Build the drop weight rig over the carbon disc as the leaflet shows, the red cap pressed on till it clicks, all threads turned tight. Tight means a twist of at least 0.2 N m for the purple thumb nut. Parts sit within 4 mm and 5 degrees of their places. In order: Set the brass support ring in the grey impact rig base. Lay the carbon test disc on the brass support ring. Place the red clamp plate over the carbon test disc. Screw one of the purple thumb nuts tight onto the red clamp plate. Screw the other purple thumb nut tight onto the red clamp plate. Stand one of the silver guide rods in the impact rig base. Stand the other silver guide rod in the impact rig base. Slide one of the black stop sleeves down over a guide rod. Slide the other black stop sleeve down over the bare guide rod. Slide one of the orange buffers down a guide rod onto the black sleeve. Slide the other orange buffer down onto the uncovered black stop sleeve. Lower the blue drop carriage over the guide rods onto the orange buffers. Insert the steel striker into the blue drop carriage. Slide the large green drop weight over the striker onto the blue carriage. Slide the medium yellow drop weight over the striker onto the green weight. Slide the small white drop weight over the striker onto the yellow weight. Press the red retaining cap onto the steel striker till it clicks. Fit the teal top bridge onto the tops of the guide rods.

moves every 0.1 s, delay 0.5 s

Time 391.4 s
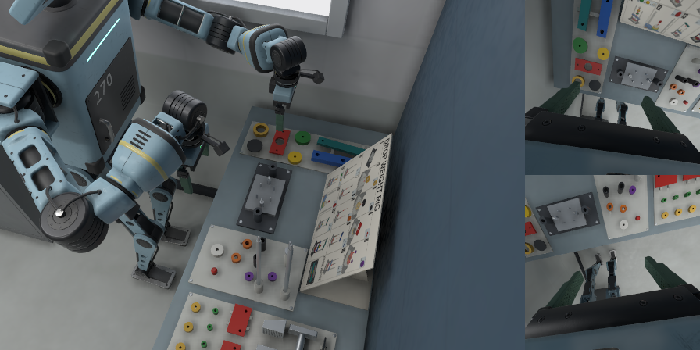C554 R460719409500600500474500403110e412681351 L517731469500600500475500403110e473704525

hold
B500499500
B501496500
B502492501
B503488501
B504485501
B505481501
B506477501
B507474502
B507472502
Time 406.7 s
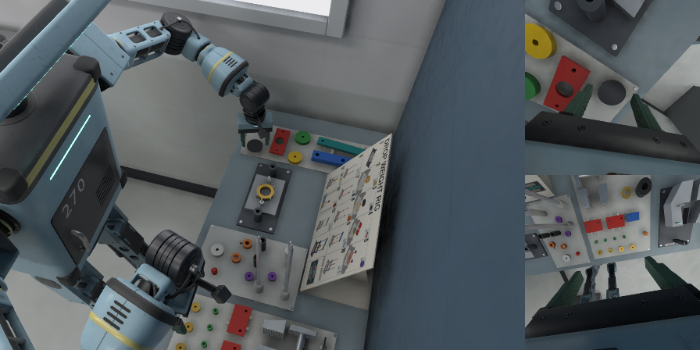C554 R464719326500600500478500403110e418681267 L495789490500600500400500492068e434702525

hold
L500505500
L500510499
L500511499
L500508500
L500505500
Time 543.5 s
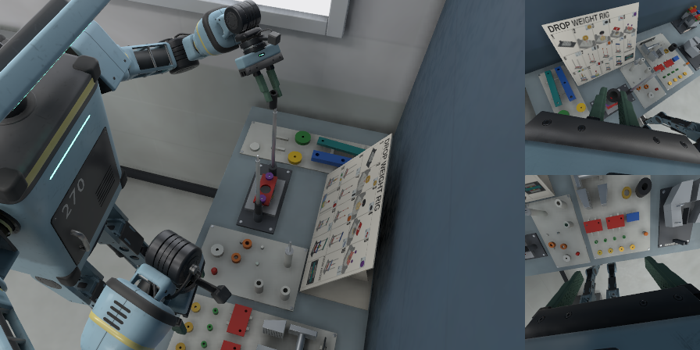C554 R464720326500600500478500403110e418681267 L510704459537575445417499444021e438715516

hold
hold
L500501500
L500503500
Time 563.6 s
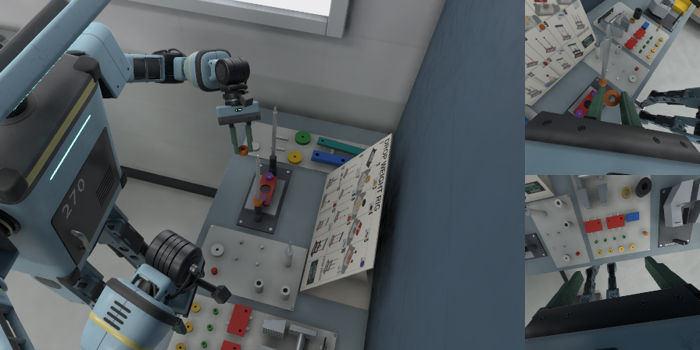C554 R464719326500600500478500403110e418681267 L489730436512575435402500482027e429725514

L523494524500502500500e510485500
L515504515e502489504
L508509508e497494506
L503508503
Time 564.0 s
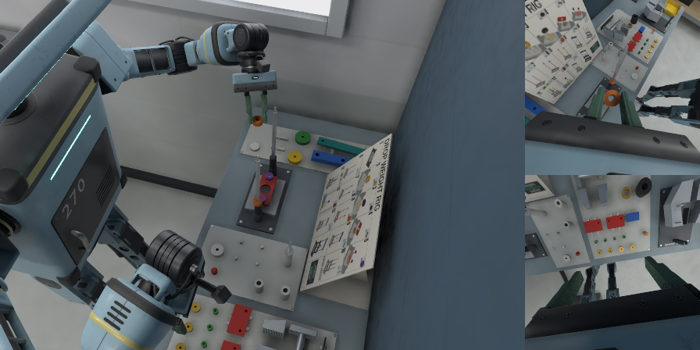C554 R464719326500600499478500403110e418681267 L500714448507575434401500488027e439715515

hold
hold
hold
hold
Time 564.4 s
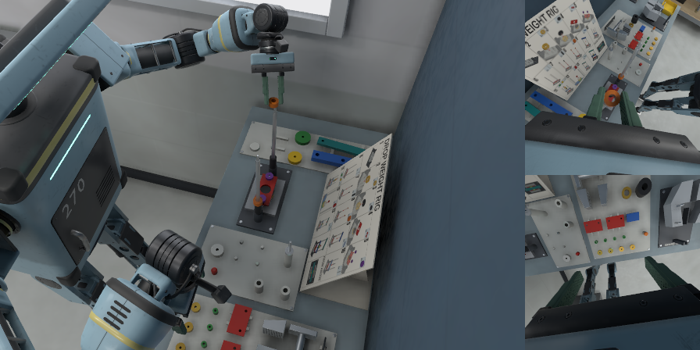C554 R464719326500600499478500403110e418681267 L509710459505575433400499493027e443708515

L500501500
hold
L500503500
L500504500
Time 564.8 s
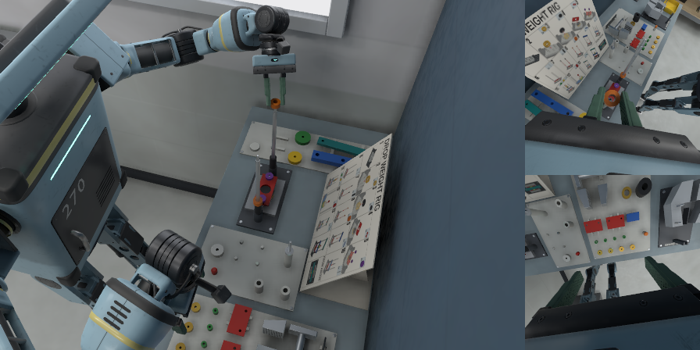C554 R464719326500600499478500402110e418681267 L510711459505575434400500492027e443708516

L500505500
L500506500
L500506500
L500506500
L500506500
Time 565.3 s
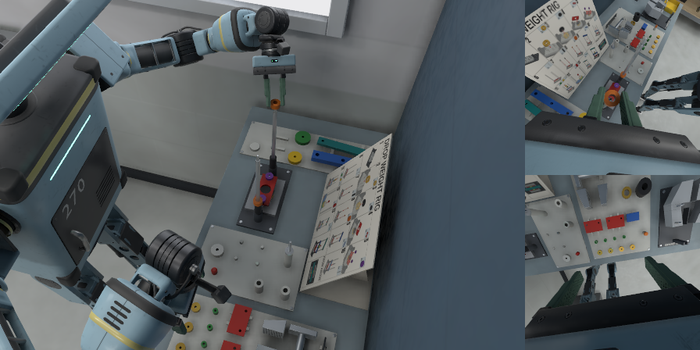C554 R464719326500600500478500403110e418681267 L510713459505575434400499492027e443709516

L500506500
L500506500
L500506500
L500506500
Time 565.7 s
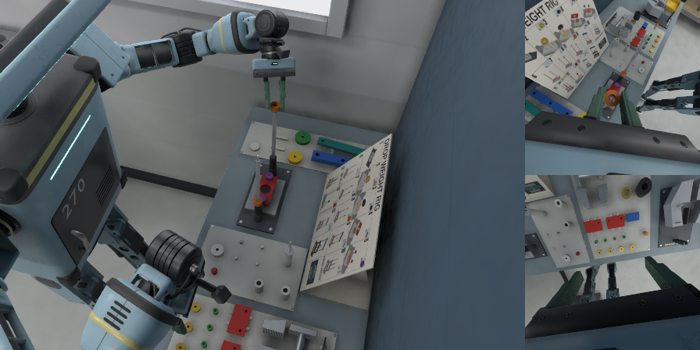C554 R464719326500600500478500403110e418681267 L510715459505575434400500492027e442710516

L500505500
L500504500
hold
L500501500
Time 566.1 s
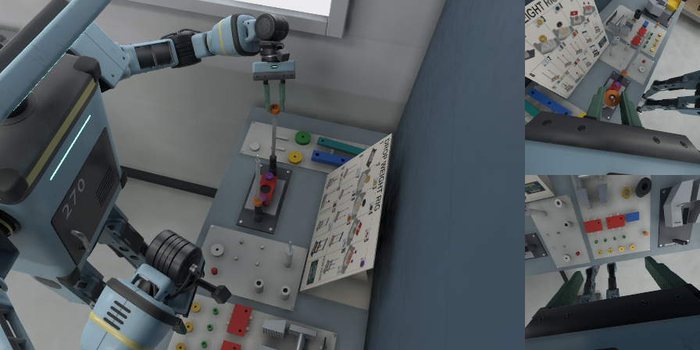C554 R464719326500600500478500403110e418681267 L510718459505575434400499492027e441711516

hold
hold
L500509500
L500520500
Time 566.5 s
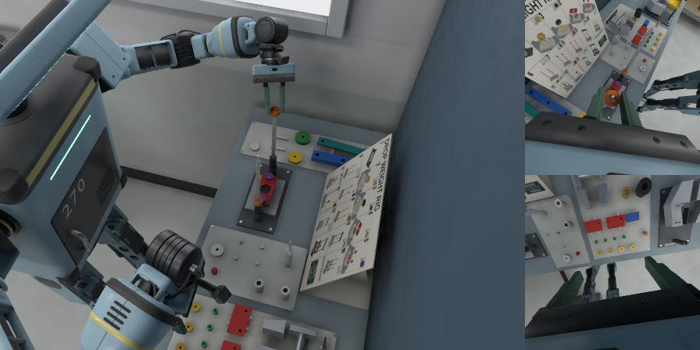C554 R464719326500600500478500403110e418681267 L510719459505575434400500492027e441711516

L500534500
L500543500
L500551500
L500553500
L500554500
L500553500
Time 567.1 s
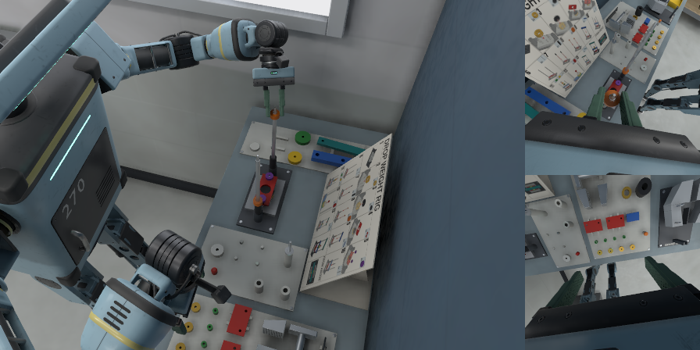C554 R464719326500600500478500403110e418681267 L510725459505575434400500492027e438714516

L500548500
L500539500
L500526500
L500517500500499500510
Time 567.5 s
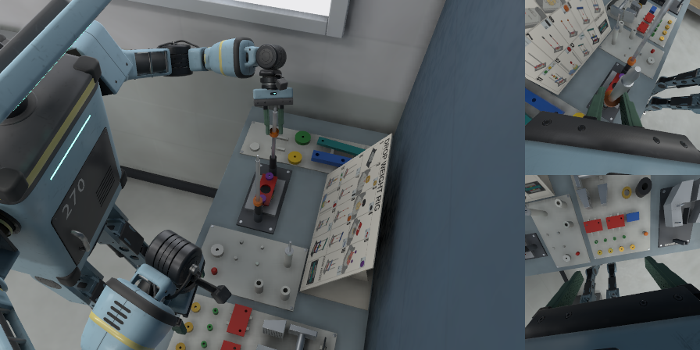C554 R464719326500600500478500403110e418681267 L510744459505574433400499493027e435720514

L500508500500499500509
hold
hold
hold
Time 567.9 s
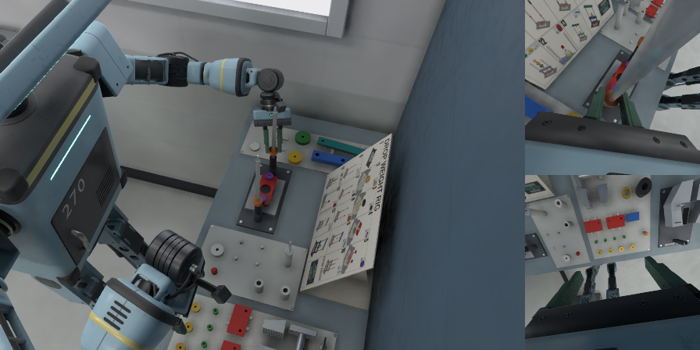C554 R464719326500600499478500403110e418681267 L510766459505574433400499493027e432728510

hold
L499497508
L499493516
L499489520501501500500
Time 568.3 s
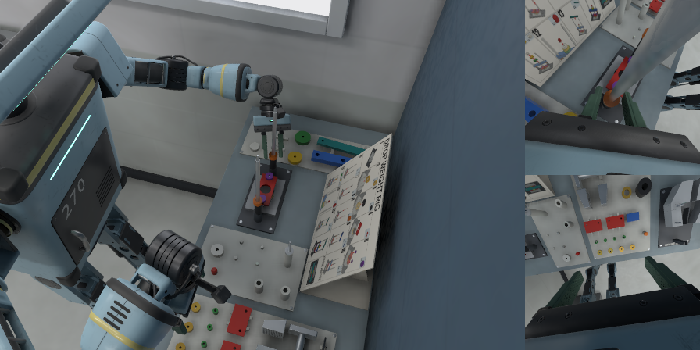C554 R464719326500600499478500403110e418681267 L510769459505574433400500492036e431728510

L500484519501502500500
L501473516503503500500
L503463513504504500500
L504455511505505500500
L503453510506506501500
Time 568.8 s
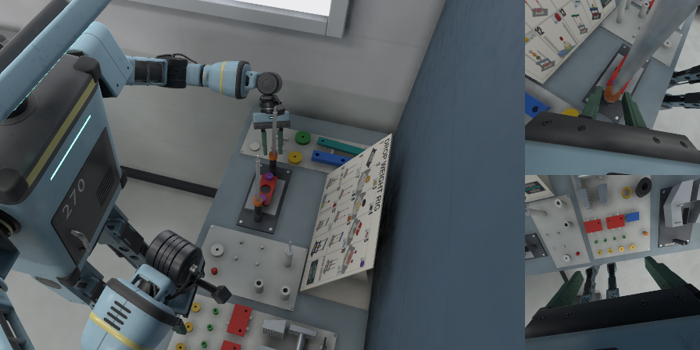C554 R464719326500600500478500403110e418681267 L509767462505575434400499492036e431727511

L503450508506505501500
L504450506505504500500
L503450502505503500500
L502450498505502500500e516472503
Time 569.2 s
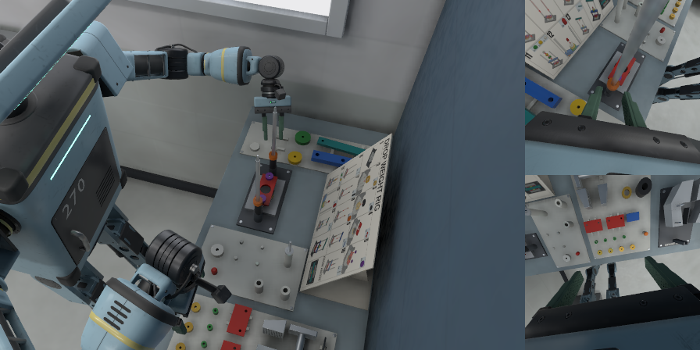C554 R464719326500600499478500403110e418681267 L510756470503577436400500496036e433721515

L502451490505499500500e514468504
L502454483505497500500e514468502
L502462473506495500500e517475494
L503473464508494500500e521482487
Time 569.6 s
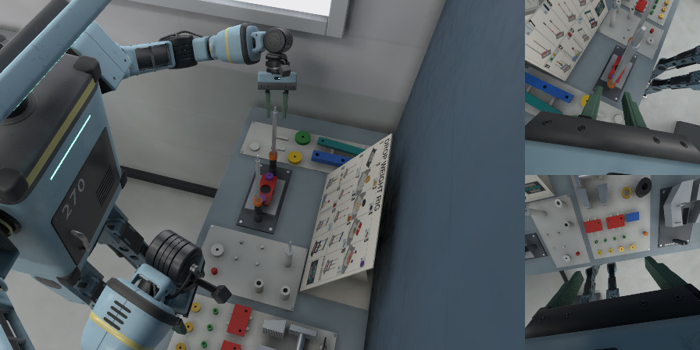C554 R464719326500600499478500403110e418681267 L511735473498582443400499503036e440711517

L506486459509494500500e523487482
L507498462510495500500e523492479
L505504471508497500500e516494483
L503505482505498500500e509494491
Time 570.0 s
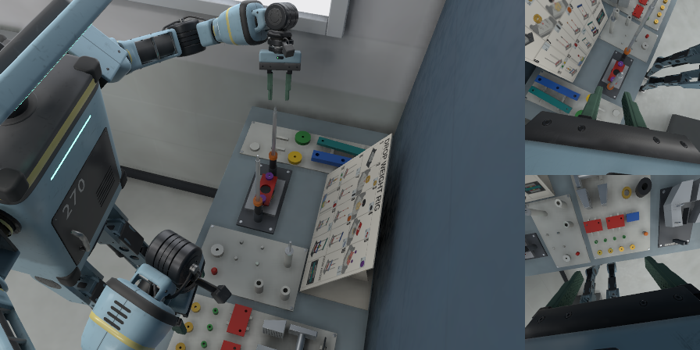C554 R464719326500600499478499403110e418681267 L512714469498586450400499502036e446699517

L502504492e503495497
hold
L500499500
hold
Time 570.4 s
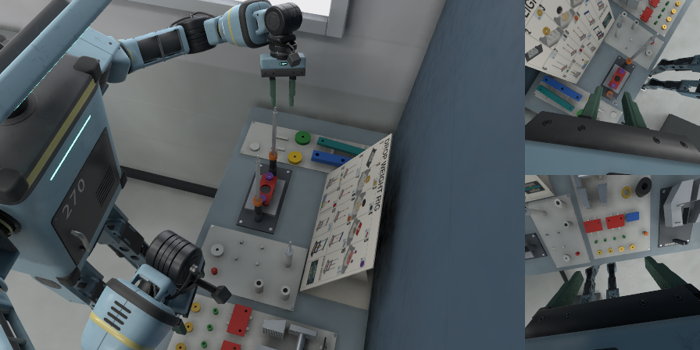C554 R464720326500600499478499403110e418681267 L515708454502592462400499494036e456693510

B501500500
B508503499
B520509497
B534515494
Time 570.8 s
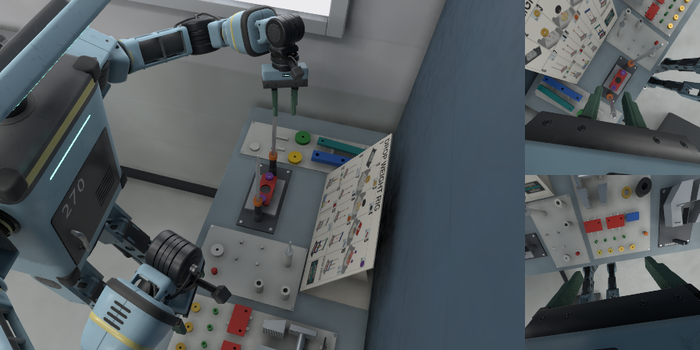C554 R464719326500600499478500403110e418681267 L515709449502594466400500492036e458691508

B545519492
B552522491
B555523491
B552521492
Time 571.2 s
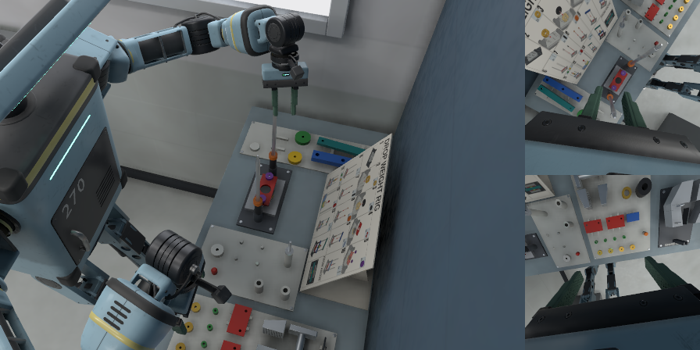C554 R465719326500600500478500403110e419681267 L516709449503594466400500492036e459691508

B545518493
B534514494
B520509496
B507503499
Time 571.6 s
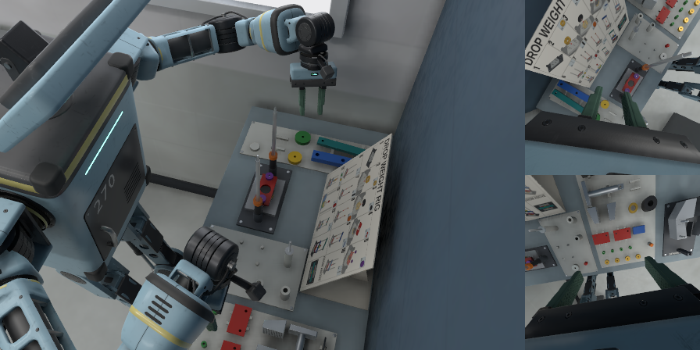C554 R486720328500600499475500403110e440681270 L540709450501594466400499494036e487691510

hold
hold
hold
hold
